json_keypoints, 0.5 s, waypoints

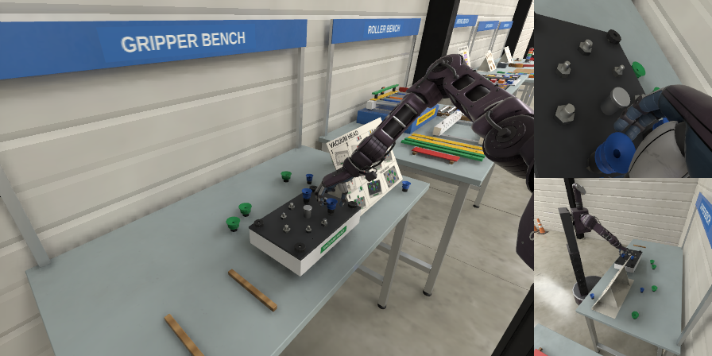R 319 -448 148, 0 0 -100, 98 -21 0, 46, tips 13 10 104, 20 68 105, 5 68 105, -9 34 51, -19 34 46. Base. Camera 556 276 635, -5 -88 -47, -100 7 -3
{"arm": {"points": [318.5, -447.9, 268.3, 286.7, -440.7, 148.3, 350.7, -454.7, 148.4], "thumb": [12.7, 9.8, 104.3], "index": [20.2, 68.1, 105.4], "middle": [5.0, 67.8, 104.8], "ring": [-8.7, 34.3, 50.7], "little": [-18.6, 33.6, 45.7]}, "base": [0.0, 0.0, 0.000]}

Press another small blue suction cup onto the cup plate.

{"arm": {"points": [319.0, -448.3, 290.3, 287.4, -440.8, 170.4, 350.0, -454.6, 170.2], "thumb": [12.7, 10.5, 104.5], "index": [19.9, 67.7, 105.3], "middle": [5.0, 67.8, 105.2], "ring": [-8.7, 34.4, 53.7], "little": [-17.8, 32.5, 49.4]}, "base": [0.2, 0.0, 0.000]}
